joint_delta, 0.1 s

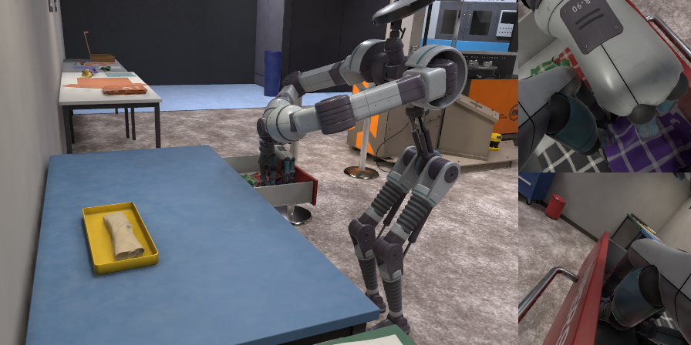R joints 72 68 -82 116 121 -34 -80, 482 -155 760, 3 33 -94, 1 94 33, 0, tips 19 45 153, 29 65 155, 5 63 155. L joints 104 10 -106 94 77 -64 -2, 563 -155 761, -1 46 -89, 0 89 46, 0, tips 22 -45 154, 29 -64 155, 6 -62 153. Torso joints 452. Base. Camera 1310 1504 1433, -36 -87 -33, -93 37 4

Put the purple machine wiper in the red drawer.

R500501501500501500500518t502490500i501512499m501518499 L501500501500501499499517t499511499i500483500m500484500 B500500500
